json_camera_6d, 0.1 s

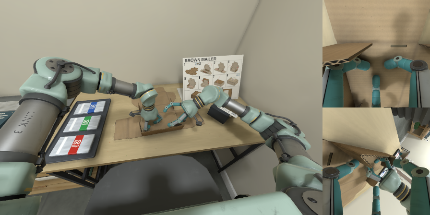R 49 62 573, -80 52 30, -56 -49 -67, 89, tips 0 -53 147, 46 26 146, -46 26 146. L -63 101 647, 0 69 73, -67 -54 51, 34, tips 0 28 129, 20 -12 129, -20 -12 129. Base. Camera 533, 0 -70 -72
{"right": {"position": [0.049, 0.062, 0.573], "rotation": [0.202, 0.702, -0.683, -0.565, -0.487, -0.667], "gripper": 0.089, "thumb": [0.000, -0.053, 0.147], "index": [0.046, 0.026, 0.146], "middle": [-0.046, 0.026, 0.146]}, "left": {"position": [-0.063, 0.101, 0.647], "rotation": [-0.743, 0.485, -0.461, -0.669, -0.542, 0.508], "gripper": 0.034, "thumb": [0.000, 0.028, 0.129], "index": [0.020, -0.012, 0.129], "middle": [-0.020, -0.012, 0.129]}, "base": [0.000, 0.000, 0.000]}

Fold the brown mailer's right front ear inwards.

{"right": {"position": [0.045, 0.073, 0.567], "rotation": [0.201, 0.701, -0.684, -0.563, -0.489, -0.667], "gripper": 0.089, "thumb": [0.000, -0.052, 0.147], "index": [0.046, 0.026, 0.146], "middle": [-0.045, 0.026, 0.147]}, "left": {"position": [-0.063, 0.110, 0.652], "rotation": [-0.747, 0.478, -0.462, -0.665, -0.538, 0.518], "gripper": 0.043, "thumb": [0.000, 0.030, 0.133], "index": [0.025, -0.015, 0.133], "middle": [-0.025, -0.015, 0.132]}, "base": [0.000, 0.000, 0.000]}
